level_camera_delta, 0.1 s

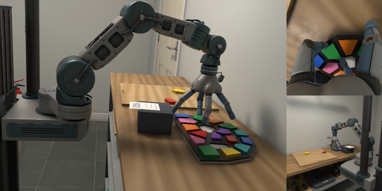R 248 329 1001, 0 100 0, 1 0 -100, 57, tips 0 -38 157, 113 0 147, 0 38 157, -113 0 147. Base. Camera 359, 2 26 97, 100 -9 0

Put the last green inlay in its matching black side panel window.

R500500500500500500503t500498500i500500500m500502500r500500500 B500500500
